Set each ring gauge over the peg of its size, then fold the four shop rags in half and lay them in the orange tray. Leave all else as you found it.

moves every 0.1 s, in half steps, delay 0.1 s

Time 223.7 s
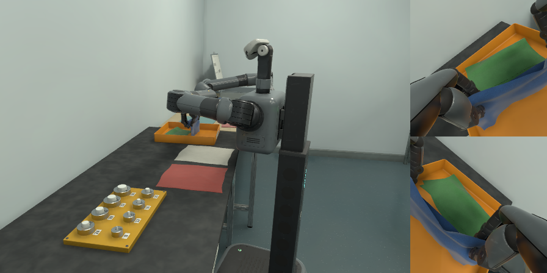C516 R485601721517598492402518506000t518533623i524547624m506549625r488545619e590535713 L480600675518598503597483480000t518455620i525440625m506441623r487444621e470549579

R474512503 L471512500
R472508504 L469508500
R470506504 L468506503
R470506504 L468506503
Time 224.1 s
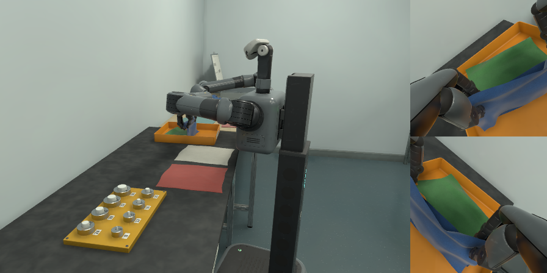C516 R479603721517598492402518506000t518533623i524547624m506549625r488545619e584537715 L474603675518598503597483481000t518455620i525440625m506441623r487444621e469550578

R472508504 L469508502
R472508504 L469510502
R472508504 L469510502
R472510504 L471510502
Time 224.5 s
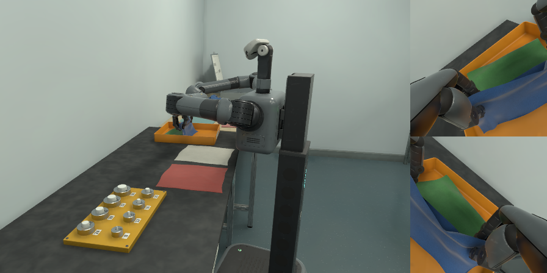C516 R473605722517598492402518506000t518533623i524547624m506549625r488545619e578539716 L467604676518598503597483481000t518455620i525440625m506441623r487444621e469552578

R472512504 L471510502
R472512504 L471512502
R472512504 L469512502
R474512505 L471512502
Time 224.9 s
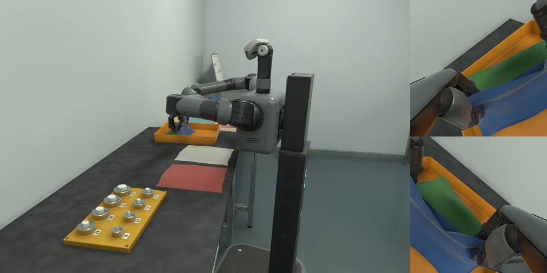C516 R467607723517598492402518506000t518533623i524547624m506549625r488545619e571541716 L461607677518598503597483481000t518455620i525440625m506441623r487444621e469553578

R474512505 L471512502e500502500
R474514503 L471514502
R474516503 L471516502
R476516503 L471516502
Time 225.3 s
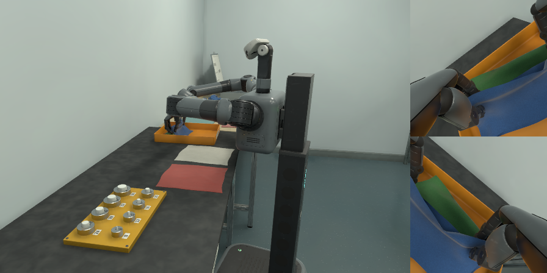C516 R461610724517598492402518506000t518533623i524547624m506549625r488545619e565543716 L455610678518598503597483481000t518455620i525440625m506441623r487444621e469554579

R476516504 L473516501
R476516504 L476516503
R478516502e471502493 L476516503
R480516501e478504494 L477516500
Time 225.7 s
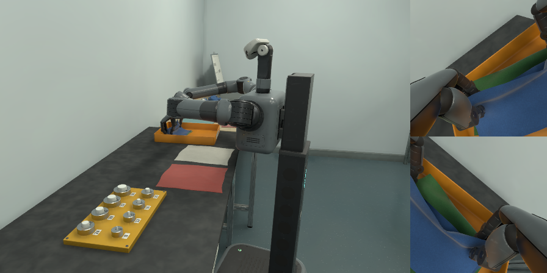C516 R455614725517598492402518506000t518533623i524547624m506549625r488545619e559546715 L450613678518598503597483480000t518455620i525440625m506441623r487444621e470556579

R484510502 L483514498
R490508503 L489510499
hold
hold
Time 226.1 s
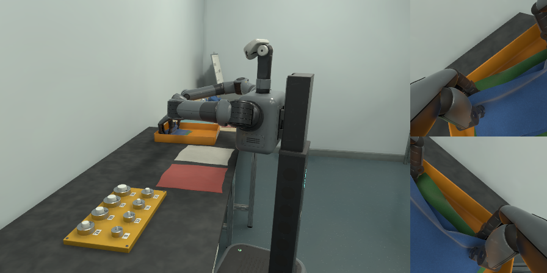C516 R452617725517598492402517506000t517533623i524547624m506549625r488545619e555547714 L447616679518598503597483481000t518455620i525440625m506441623r487444621e470558580

hold
L498500499
Ri499486493m500491495r500501501
Rt501517494i500494497m500498497r499506502 Lt501494498i499509497m500501500r500497501
Rt500503499i501510501m500512500r499514502 Lt499509502i500499499m500495501r499491501
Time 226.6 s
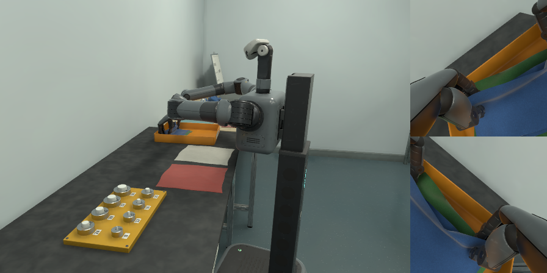C516 R452617725517598492402517506000t517533623i524548624m506549625r488545619e555547714 L447616679518598504597483480000t518455620i525440625m506441623r487444621e470558580

Rt499493501i502520501m500518500r498518501 Lt499519503i501492500m500491501r499491500
Rt499489501i502519501m500516500r498519500 Lt499521504i501490501m500491501r499492499
Ri501515500m500513500 Lt499515502i501492501r499493500
R499500498i501506500m500505500 Lt500506501
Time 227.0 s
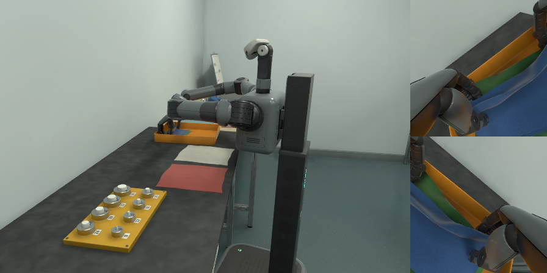C516 R453617725517598492402517506022t517527623i525566625m506566625r486565621e555547714 L447616678518598503597483481024t517473623i525432625m506432624r486435621e470558580

Rt500499500i500501500 Lt500501500
Lr500499500
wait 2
R500492500 L502492499
R500484500501500502500 L502484499501500502500
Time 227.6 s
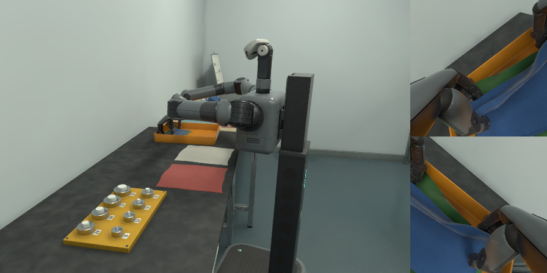C516 R452617725517598492402517506028t516525623i525569625m506569625r485569621e555547714 L447616678518598504597483481028t517476624i526431625m506431625r485431621e470558580

R502476499 L500476500501500504500
R502472499499500504500 L500472500501500504500e499482496
R498470499500500506500 L498470499501500504500e497478497
R496468499500500506500 L496468499502500506500
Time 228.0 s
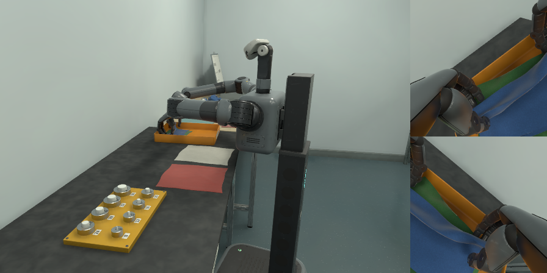C516 R453611725514599492401515506028t516525623i525569625m506569625r485569621e557545714 L447611679516599504597486480028t517476624i526431625m506431625r485431621e470554579

R494468500500500506500 L494470502502500506500
R492472500500500506500 L494472500500500508500
R492472502500500508500 L492470500500500508500
R494470502500500508500t500498501i500502500m500502500r500502500 L494470502502500508500t500503500i500498500m500498500r500497500
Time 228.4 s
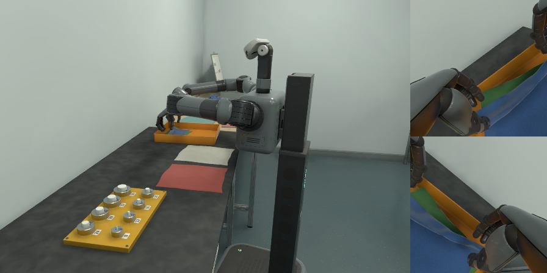C516 R451606725510599492401511506028t516525623i525569625m506569625r485569621e558544714 L445605679511599505598490480028t517476624i526431625m506431625r485431621e470552579

R498470499502500508500t500497501i500503500m500503500r500503500 L498470501502500508500
R502470499502500508500t500498500i500502500m500502500r500502500 L501470498502500508500i500498500m500498500
R504472501500500508500t501496500i500504500m500504500r500503500 L504472499502500508500t500503500i500497500m500497500r500497500
R506474498500500506500t501499500i500501500m500501500r500501500 L506474500502500506500t500502500r500498500
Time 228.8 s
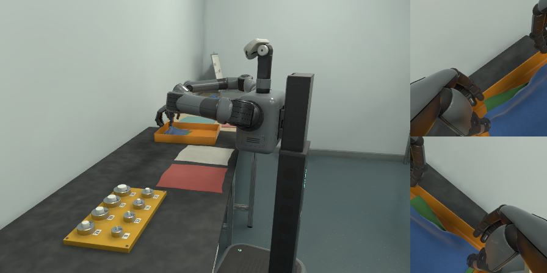C516 R450599725504600493400504506032t516522624i526571625m506571625r485572621e561542715 L444599679505600506598496480033t517478624i526429625m506429625r485428621e469549578

R504480499499500504500t500497500i500503500m500503500r500503500 L506480500501500504500t500503500i500497500m500497500r500497500
R502486499 L504486499499500504500
R502494499501500502500
L500498500500500500500
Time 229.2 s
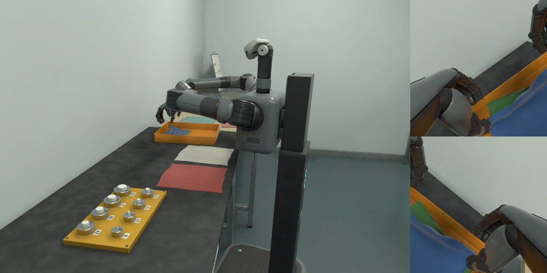C516 R451595725500600493400501506038t517519624i526574625m506575625r485575621e564541715 L445594679501600507598500480039t517481624i526426625m506425625r485425621e469547578

R500500500
hold
hold
hold
L498500499
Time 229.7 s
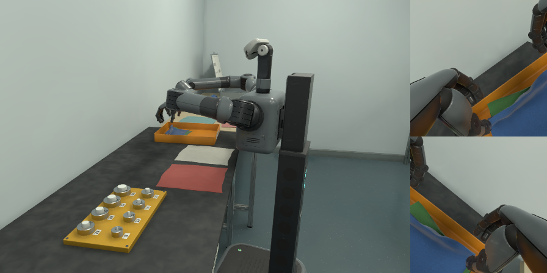C516 R451595725500600493400500506039t517519624i526575625m506575625r485575621e564541715 L445594679501600507598500480039t517481624i526425625m506425625r485425621e469547578

hold
L499500498
hold
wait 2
L506506500501500502500t500499500i500501500m500501500r500502500
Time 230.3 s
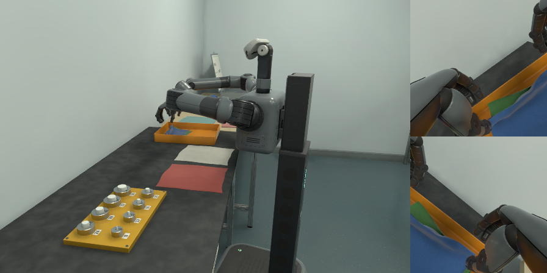C516 R451595725500600493400500506039t517519624i526575625m506575625r485575621e564541715 L445594679501600507598500480039t517481624i526425625m506425625r485425621e469547578

L512514499502500506500t500496500i500503500m500503500r500503500
L520520499502500508500t500495500m500501500r500504500e499498496
Re499494498 L525524499503500510500t501489498i500506499m500503499r500506500e500502500
L527526501501500512500t500497500i500504500m500505500
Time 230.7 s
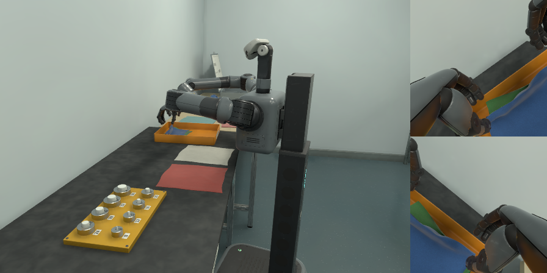C516 R451595725500600493400500506039t517519624i526575625m506575625r485575621e564541715 L447597678498600508598504480034t517478624i526428625m506427625r485427621e469548577

L529530498501500512500t500497500i500503500m500502500r500505500
L527530499503500510500t500491498i500506499m500504499
L525530499503500510500t500498500i500504500m500503500r500504500
L523532500501500512500t500498500i500504500m500505500r500503500
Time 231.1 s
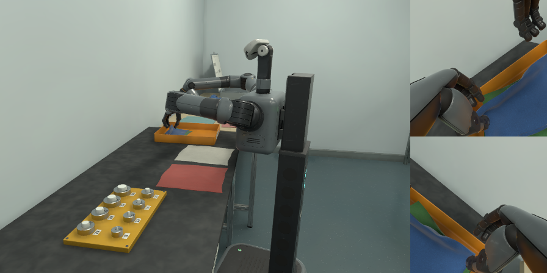C516 R451595725500600493400500506039t517519624i526575625m506575625r485575621e564540715 L453603678489599510597512480024t517472623i525433624m506431624r486433621e469550578

L518534499501500512500t500501502i500503501r500504500
L510536499503500510500t500499501m500505500
L502536499503500510500t500497500i500503500m500504500r500503500e502512506
L492532500502500508500t500495499i500504499m500502500e502508506
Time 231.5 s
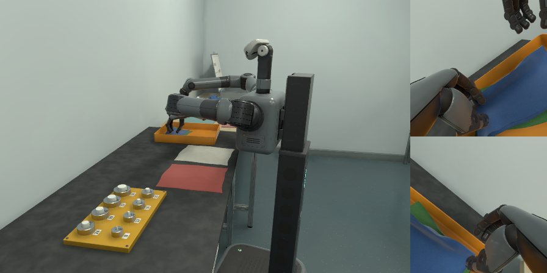C516 R451595725500600493400500506039t517519624i526575625m506575625r485575621e564540715 L456610678481598511596521481017t517470624i525437625m506436624r486437621e470554579

L480524503502500506500t500498500i500501500m500502500
L470514504501500504500t500496499i500503499
L464506504t500501500i500499500m500501500
L464502504
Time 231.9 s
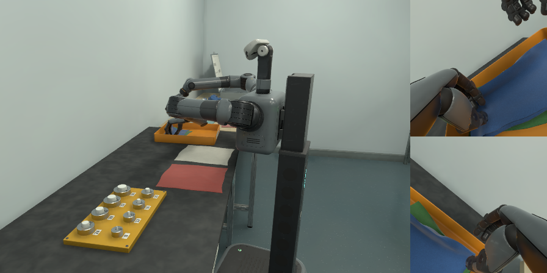C516 R451595725500600493400500506039t517519624i526575625m506575625r485575621e564540715 L451616679476596512595526481009t517466623i525441624m506439624r486439621e470556580

L464500504t500503501i500497501m500499500r500499500
L468492503499500498500
L476482503499500496500t500503500i500497500m500497500r500497500
L488472501498500492500
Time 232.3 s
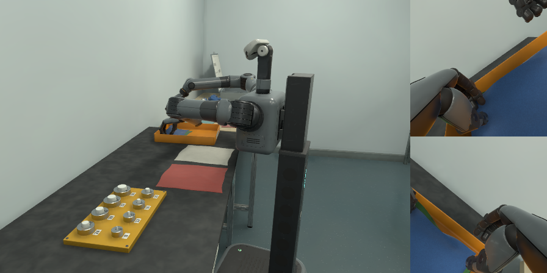C516 R451595725500600493400500506039t517519624i526575625m506575625r485575621e564540715 L444615680477597512595525481013t517468624i525438625m506439624r486438621e470556580

Re500498500 L498464499499500490500t500502500e496476495
L503460497499500490500t500503500i500497500m500497500r500497500
L505462496497500490500t500504500i500497500m500497500r500497500
L505462496497500490500t500504500i500496500m500496500r500496500
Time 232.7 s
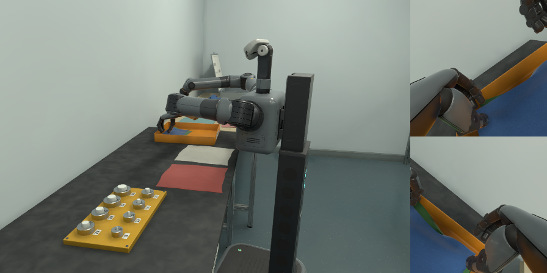C516 R451594725500600493400500506039t517519624i526575625m506575625r485575621e564540715 L443608680483598511596519481018t517470623i525436624m506436624r486436621e470552579

L506464498497500490500
L506466498497500490500t500503500i500497500m500497500r500497500
L503468497497500490500t500503500
L501474498498500492500i500498500m500498500r500498500
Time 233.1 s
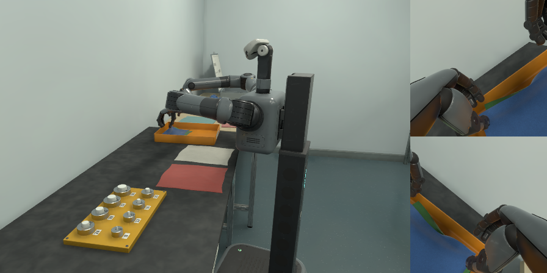C516 R451595725500600493400500506039t517519624i526575625m506575625r485575621e564540715 L445601679491599509597511480026t517474623i525432624m506432624r486432621e469549578

L502482499
L502490499
hold
hold
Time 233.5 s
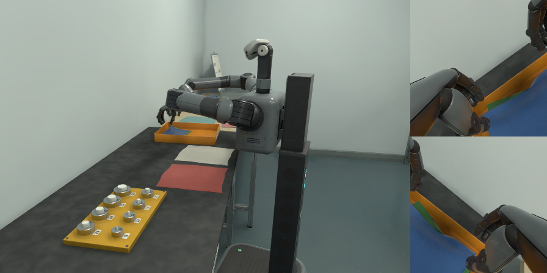C516 R451595725500600493400500506039t517519624i526575625m506575625r485575621e564540715 L445596679494599508598508480030t517476623i526430624m506430624r485430621e469547578

hold
B497500500
B486500500
B471500501
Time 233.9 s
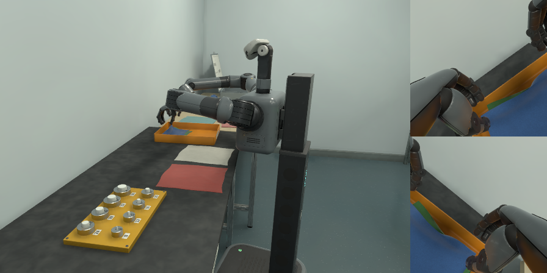C516 R451595725500600493400500506039t517519624i526575625m506575625r485575621e564540715 L446597679494599508598507480030t517476623i526430624m506430624r485430621e470547578

L509494495502500499500 B457500501
B448500501
B444500500
B444500500
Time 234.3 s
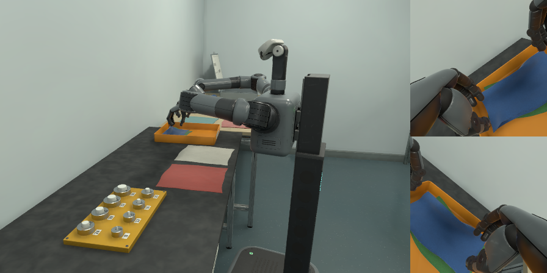C516 R473594715500600493400500506039t517519624i526575625m506575625r485575621e586540706 L467596669494599509598507481030t517476623i526430624m506430624r485430621e491547568

B450500501
B460500501
B474500501
L496502501 B489500500
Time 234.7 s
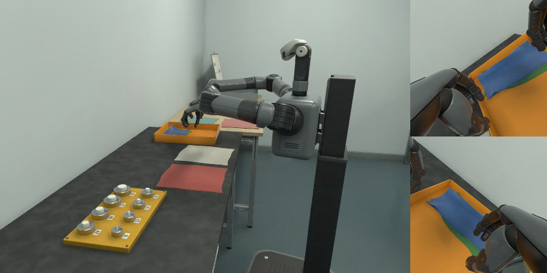C516 R488594709500600493400500505039t517519624i526575625m506575625r485575621e599540700 L483596663494599509598507481030t517476623i526430624m506430624r485430621e505547562

hold
hold
hold
hold
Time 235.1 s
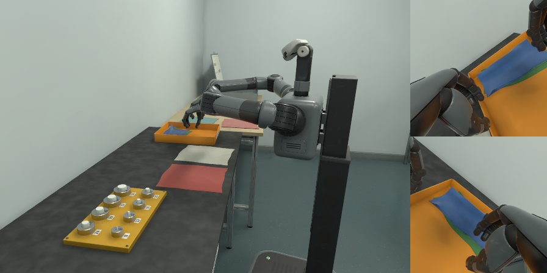C516 R488595709500600493400500505039t517519624i526575625m506575625r485575621e602540699 L483597663495599509598507481030t517476623i526430624m506430624r485430621e508547561

hold
hold
hold
R502502491t500499500i500501500m500501500r500501500 L500500492t500502500i500498500m500498500r500498500
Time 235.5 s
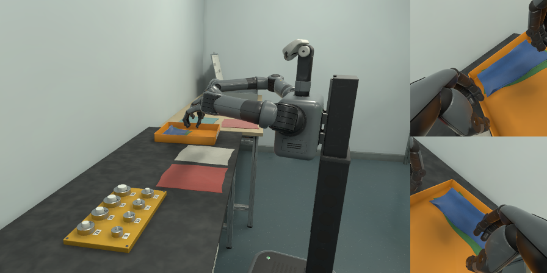C516 R489594708500600493400500505039t517519624i526575625m506575625r485575621e602540699 L483596662495599509598507481030t517476623i526430624m506430624r485430621e508547561

R506500478 L504498478t500503500i500497500m500497500r500497500
R509498464501502502500t500496500i500504500m500504500r500504500 L507498467500502500500t500504500i500496500m500496500r500496500
R509498458t500498500i500501500m500501500r500501500 L508498460
R511500456500502500500t500494500i501505500m500505500r500505500 L507500459499502498500t500505500i500495500m500495500r500495500
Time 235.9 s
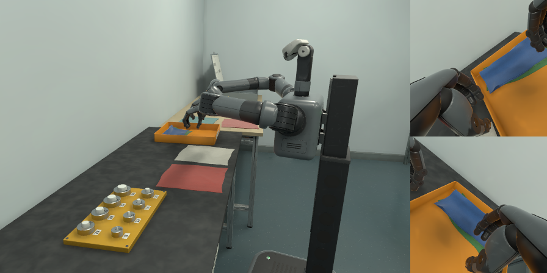C516 R490595703499600493400499506043t517517624i526577625m506577625r485577621e604540699 L484596657495599509598507480036t517479623i526427625m506427624r485426621e506547557

R511500456500502500500t500499500i500501500m500501500r500501500 L507500459t500503500i500498500m500498500r500498500
R511500456t500494500i501507500m500506500r499506500 L507500459499502498500t500506500i501494500m500494500r499494500
R511500456500502500500t500499500i500501500m500501500r500501500 L507498459t500503500i500498500m500498500r500498500
R511500456t500493500i501506500m500506500r499507500 L507498459499502498500t500507500i501494500m500494500r499494500e492492463
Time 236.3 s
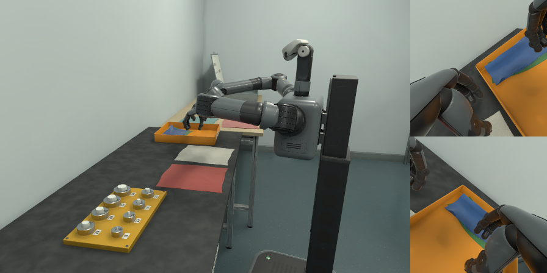C516 R492595692499600493400499508053t516512624i527582625m506582625r484582621e607539699 L486596647496599509597506479047t517485623i526421625m506421625r485421621e502547546

R511500456501502502500t500498500i500501500m500502500r500502500 L507498459498504499500t500502500i500498500m500498500r500498500e493488458
R511502458t500493500i501507500m500507500r499507500 L507500459t500507500i501493500m500493500r499493500
R511502458500502500500t500498500i500502500m500502500r500502500 L508500460t500502500i500498500m500498500r500498500
R511500456498504501500t500493500i501507500m500507500r499507500 L508498460499502498500t500507500i501494500m500494500r499494500
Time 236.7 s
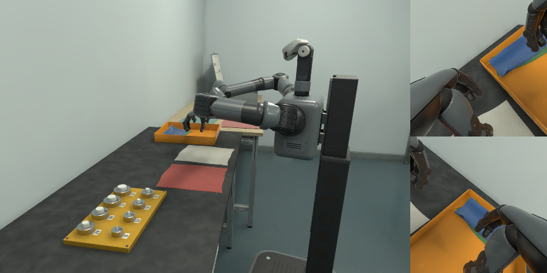C516 R494595684498600494400498509062t516508624i527586625m506586625r484586621e609538699 L487596639496600508597506477057t516490623i527417625m506417625r484416621e501546539

R511500456t500496500i500503500m500503500r500503500 L507498459t500502500i500499500m500499500r500499500
R511502456500502500500t501493500i501507500m500507500r499507500 L507500459499502498500t500507500i501494500m500493500r499494500
R511500458i500504499m500504499r500503500 L507500459t500501500i500498500m500498500r500498500
R511500458500502500500t500494499i501506499m500506499r499506500 L508500460498502501500t500506500i501493500m500493500r499493500
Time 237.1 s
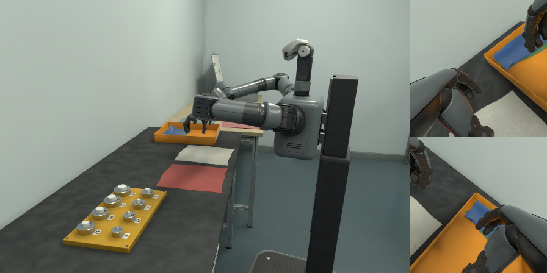C516 R497595674497600493401498511074t517502624i528592625m506592625r483592621e610538699 L489596630497600509597505475066t516495623i527412625m506412625r484412621e500546530

R509500458 L506500461498502499500t500502500i500498500m500498500r500498500
R511502456501502502500t500495500i500505500m500505500r500506500e498494499 L507498459499502498500t500507500i501493500m500493500r499493500e505490459
R511502456t500498500i500502500m500502500r500502500 L507498459499502498500t500502500i500498500m500498500r500498500
R511500456500502500500t500495500i500505500m500505500r500505500 L507498459t501507500i501493500m500493500r499493500
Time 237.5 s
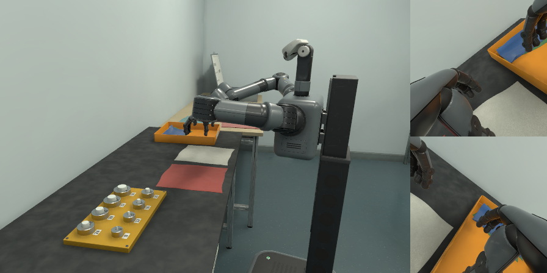C516 R499595665496600494401497513085t517496624i528598624m506597624r483598621e610538699 L491596621498600508596504474077t516500623i528406625m506406625r483406622e501545521

R511500456500502500500t500498500i500502500m500503500r500502500 L507500459500502500500t501502500i500498500m500498500r500498500
R511502456t500495499i500502500m500506500r500505500 L505500459500502500500t500507500i501493500m500493500r499493499
R511502456498502501500t500499499i500501500m500502500r500502500 L508500460499502498500t500503500i500498500m500498500r500498499
R509504458t500495498i500505499m500506500r499506500 L508502462498502499500t500507499i501494499m500493500r499493500
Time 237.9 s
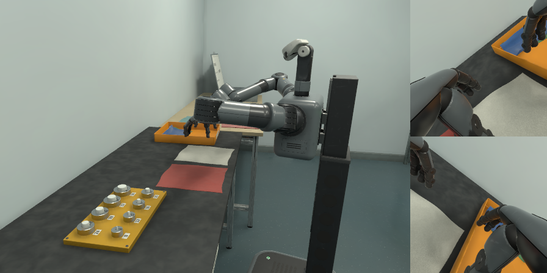C516 R501596654496600493401497514094t516491623i529601624m506603624r482603621e607538699 L492596611499600508596504472091t516507624i529399625m506400625r483400621e503544509

R511510458501502502500m500504500 L508510460498502499500t500506499i501495499m500493500r499494500
R514524453 L510524454
R513538451i500501500 L513536449r500497500
R511536458i500501500 L511536458
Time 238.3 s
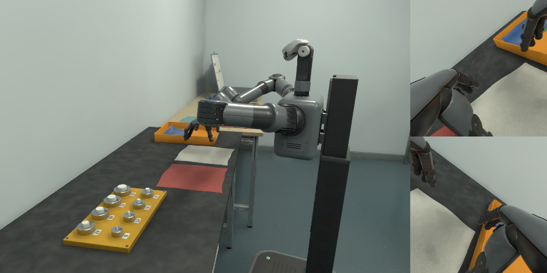C516 R504599646495600494401496515096t516488622i529605624m506607624r482607621e605539699 L494599603499600507596503471096t517512622i529395624m506394625r482394621e505545503

R508530471 L507528471
R505516486 L505516486
Le502494499
hold
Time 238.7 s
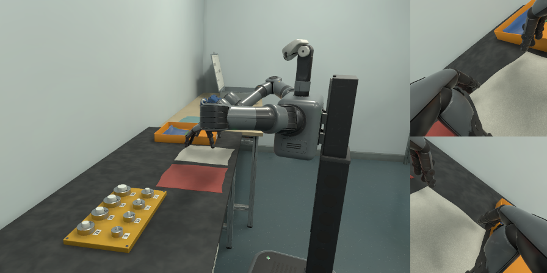C516 R505604640495600494401496515096t516488621i529606623m506607624r482607621e601543699 L496604598499600507596503471096t516512622i529396624m506393625r482393621e507547496

hold
hold
hold
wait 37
R500508500 L500508500
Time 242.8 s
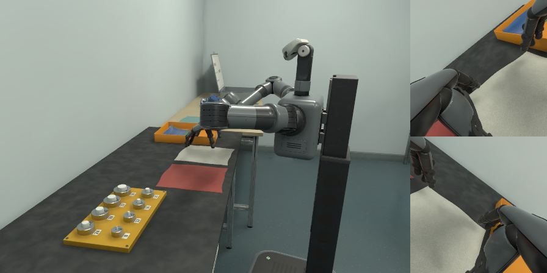C516 R505604640495600494401496515096t516488621i529606623m506607624r482607621e601543699 L496604598499600507596503472096t516512622i529396624m506393625r482393621e507546496

R502516499 L502516499
R501524498 L501524498
R501530498 L501530498
R503534497e494510500 L501532498
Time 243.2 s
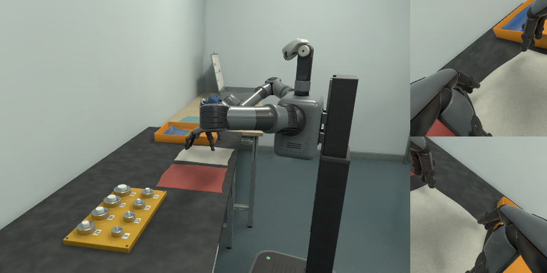C516 R505608640495600494401496515096t516488621i529606623m506607624r482607621e600544699 L496608598499600507596503471096t516512622i529396624m506393625r482393621e507548497

R504534499 L503534497
R503532497 L503532497
R503532497 L502532499
R501530498 L502532499
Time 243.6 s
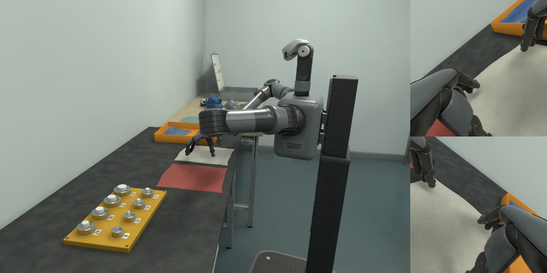C516 R506616639495600494401496515096t516488621i529606623m506607624r482607621e599548699 L496616597499600507596503471096t516512622i529396624m506393625r482393621e507553497

R502528499 L501528498
R502522499 L500522500
R500514500 L500516500
R500508500
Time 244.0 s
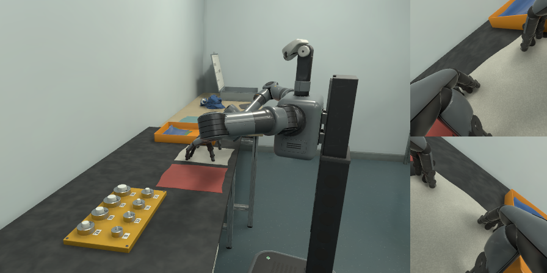C516 R506620639495600494401496515096t516487621i529606623m506607624r482607621e598551699 L496621597499600507596503471096t516513622i529396624m506393625r482393621e506556497

Rt501500500 Lt501500500
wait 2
Rt502500500
hold
Rt502501500
Rt502502501
Rt502503501 Lt501500499
Rt503505502
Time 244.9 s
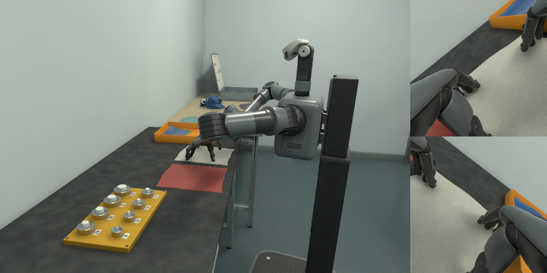C516 R506621639496600494401497515096t516487621i529606623m506607624r482607621e598551699 L497621597499600507596503471096t516513621i529396624m506393625r482393621e506556497

Rt503506502m500500501 Lt502499500
Rt503506502 Lt502498501m500501500
Rt503506502 Lt502496502
Rt503505501 Lt502495502
Rt503504500 Lt502496501
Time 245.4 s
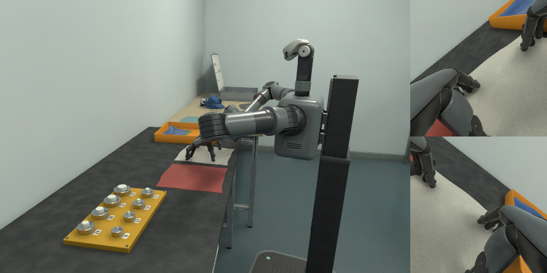C516 R507620639496600494401497515096t517488622i529606623m506607625r482607621e598551699 L497621597499600507596503471096t517513621i529396624m506392624r482393621e506556497

Rt503503500 Lt502496501
Rm500499500
Rt502503501 Lm500502500
hold
R498508501
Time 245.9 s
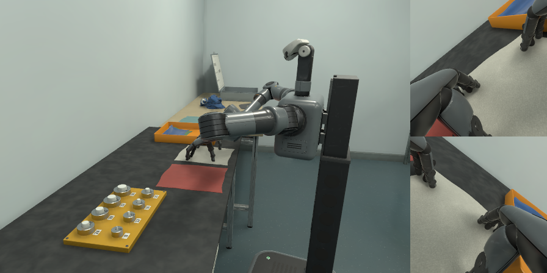C516 R506620639495600494401496515096t517489621i529606623m506607625r482607621e598551699 L497621597500600507596502471096t517512622i529396624m506392624r482393621e507556497

Lm500503501
Rm500499499
hold
Rm500498500
Rt502506501i500497501m500497500r500497500 Lt502494501i500501500m500506501r500503500
R496508501t502505501i500498501 L496506501t502495501i500501500
R494508502t502507502i500496502m500495501r500495500 L494506502t502493502i500502501m500509501r500504500
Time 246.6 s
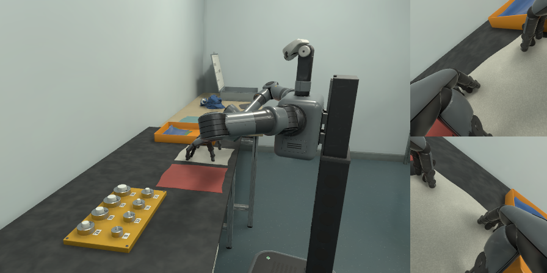C516 R507620639496600494401497515096t517490622i529604624m506606624r482605621e598551699 L497621597499600507596503471096t518509622i529399625m506394625r482395621e507556497

R490508503m500495501 L492508502t501495501m500509500
R490508503t500510504m500495501 L490508503500500500500t500494502i500499499m500505500
R490508503t499507503i500497500m500495500r500497500 L492508502t499492502m500501500r500504500
R491508505t499509502i500498500m500497500 L492506500t499493502i500501500m500503501r500502500
